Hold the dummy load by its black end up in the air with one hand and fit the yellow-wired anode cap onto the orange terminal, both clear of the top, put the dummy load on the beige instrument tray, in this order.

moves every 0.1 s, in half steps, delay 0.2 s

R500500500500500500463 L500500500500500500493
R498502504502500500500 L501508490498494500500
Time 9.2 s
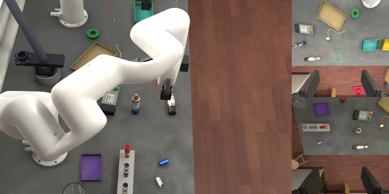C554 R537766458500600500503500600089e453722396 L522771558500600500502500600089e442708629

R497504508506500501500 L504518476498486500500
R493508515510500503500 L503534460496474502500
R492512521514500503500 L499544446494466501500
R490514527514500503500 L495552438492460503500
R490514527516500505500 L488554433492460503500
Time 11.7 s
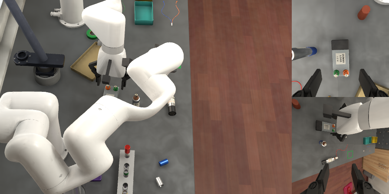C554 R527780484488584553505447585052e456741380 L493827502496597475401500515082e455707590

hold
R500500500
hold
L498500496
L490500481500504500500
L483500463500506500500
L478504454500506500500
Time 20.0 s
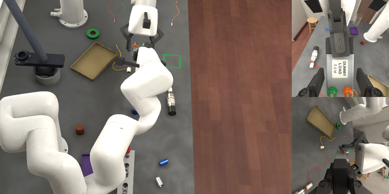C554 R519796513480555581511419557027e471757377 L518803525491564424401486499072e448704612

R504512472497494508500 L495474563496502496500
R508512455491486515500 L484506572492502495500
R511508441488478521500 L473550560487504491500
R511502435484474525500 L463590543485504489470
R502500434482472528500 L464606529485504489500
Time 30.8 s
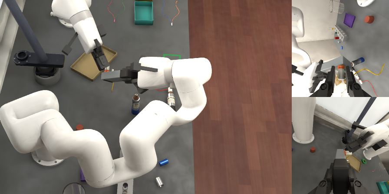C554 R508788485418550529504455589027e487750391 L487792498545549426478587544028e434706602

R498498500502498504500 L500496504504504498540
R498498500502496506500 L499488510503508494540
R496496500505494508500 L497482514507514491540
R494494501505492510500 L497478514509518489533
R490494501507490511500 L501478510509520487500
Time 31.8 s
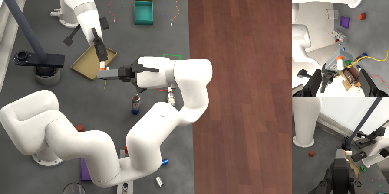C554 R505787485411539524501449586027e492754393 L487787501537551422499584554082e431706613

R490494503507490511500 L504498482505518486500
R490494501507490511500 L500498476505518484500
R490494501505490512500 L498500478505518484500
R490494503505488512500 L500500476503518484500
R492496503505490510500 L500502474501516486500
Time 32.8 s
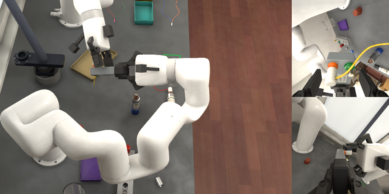C554 R501784486403523512497442581027e499761398 L489787491527549417534576556082e443705603

hold
L498500500500500500460
L500500500500500500460
L500500500500500500460
L500500500500500500460
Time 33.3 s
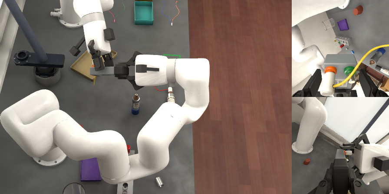C554 R501784486403522512497442581027e499761398 L489788489527549417535576555082e446705601

L500500500500500500460
L500500500500500500460
L500500500500500500460
L500500502500498500490
L500500502500498500490
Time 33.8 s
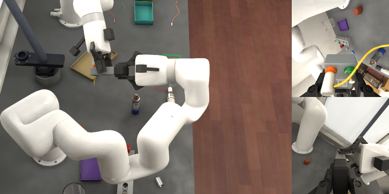C554 R501784486403522512497442581027e499761398 L489788489527548417535576555053e446705601

L500500502500500500490
hold
R500500500500500500500
L500500500
hold
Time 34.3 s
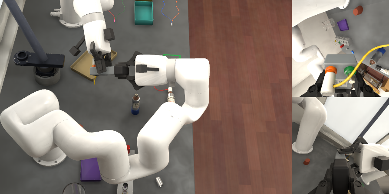C554 R501784486403522512497442581027e499761398 L489788489527548417535575555053e446705601

hold
hold
hold
R500500500500500500517
hold
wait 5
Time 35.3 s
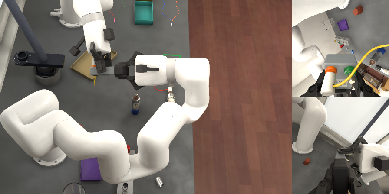C554 R501784486403522512497442581029e499761398 L489788489527549417535575556053e446705601

hold
hold
hold
R506498499500500500518 L492500501
R516496499 L476504502
R526494496 L468514501502498504500
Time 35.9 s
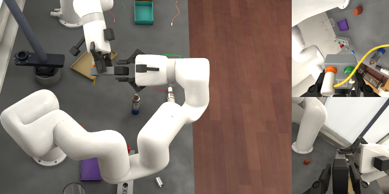C554 R501784486403522512497442581045e499761398 L489788489527549417535576556053e446705601

R530494496 L476528496509492511500
R530492497 L492540499514486519500
R524492498 L504548506518482523500
R520492498 L514552523520478526500
R516492495 L511548537522476526500
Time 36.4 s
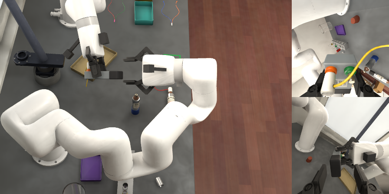C554 R507783485403522512497442581063e501761400 L484794489527556422525574562053e444705600

R506492498 L504544550522474526500
R494494499 L499540554524474524500
R486496499 L493538557524474524500
R484498497 L489534559522474522500
R484498499 L487534561522472522500
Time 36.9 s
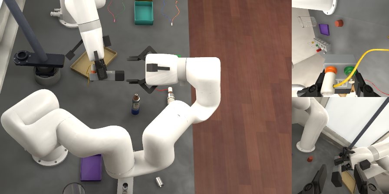C554 R509781485403522512497442581063e502761402 L486806499528575440495563577053e441705605

R486500499 L487530559522472520500
R486500499 L485528559524472518500
R488500499 L483528560526470518500
R490498501 L483528560525470516500
R494500501 L483528560523468516500
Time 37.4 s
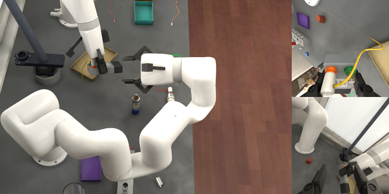C554 R505781484403522512497442581063e500761399 L482815516525590465463542583053e433706614

R496500500 L481528562523468514500
L481526560525468512500
R498500500 L481528558525468510500
L481528556525468508500
L481532558525468508500
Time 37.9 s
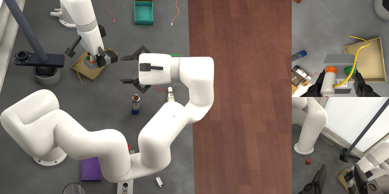C554 R504781485403522512497442581063e499760398 L478822530520597490437521575053e428707616

L479534556527468508500
L482536550525470506500
L485532535520476502500
L490528523516482503500
L495520510512488501500
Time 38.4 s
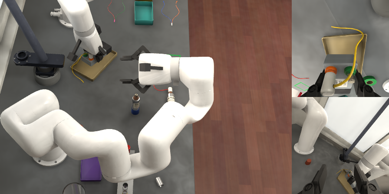C554 R504781485403522512497442581063e499760398 L474830543515598514419503559053e430706610

L498510504506492499500
hold
L500500500
hold
hold
L502510500
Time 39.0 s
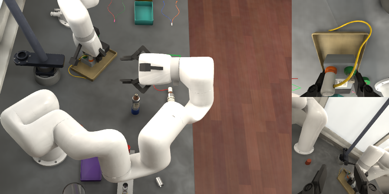C554 R504781484403522512497442581063e499760398 L473833545514597520416500554053e433706606

L500522500
L500532502
L500532500
L500526500
L498516500
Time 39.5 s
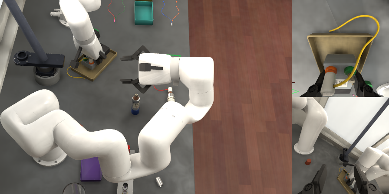C554 R504781485403522512497442581063e499760398 L473838545513597521416500554053e437705603

L498506498
hold
hold
L500500500500500500513
hold
hold
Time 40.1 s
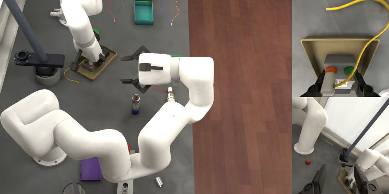C554 R504781484403522512497442581063e499760398 L473841544513597521416500554053e442705600

hold
hold
hold
L500498500
L500484500
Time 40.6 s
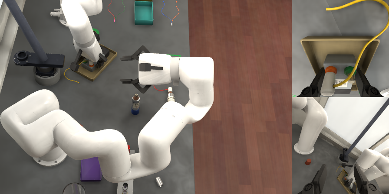C554 R504781484403522512497442581063e499760398 L473841544513597521416500554066e442705600

L500466498
L500446496
L499434494e436510546
L498422482e443512541
L497420470
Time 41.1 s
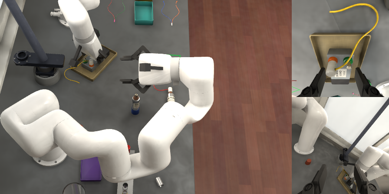C554 R504781484403522512497442581063e499760398 L473833544514597520416501554066e435705604

L499428462
L499442462
L500462472
L500478482
L501492492
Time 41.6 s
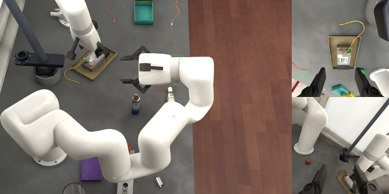C554 R504781485403522512497442581063e499760398 L472816537514597520416501554066e427707611

hold
L500498500
hold
hold
hold
